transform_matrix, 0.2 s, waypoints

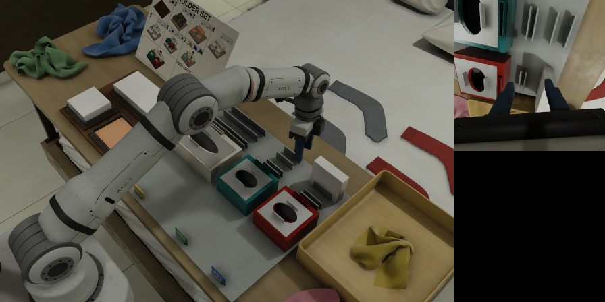R 740 -88 162, -9 -13 -99, 95 27 -13, 48. Camera 32 -579 1145, 43 49 -76, 76 -66 0
matrix: -0.288 0.953 -0.091 0.740 0.952 0.275 -0.134 -0.088 -0.103 -0.126 -0.987 0.162; gripper: 0.048

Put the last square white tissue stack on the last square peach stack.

matrix: -0.112 0.993 -0.033 0.769 0.993 0.110 -0.050 -0.135 -0.046 -0.038 -0.998 0.164
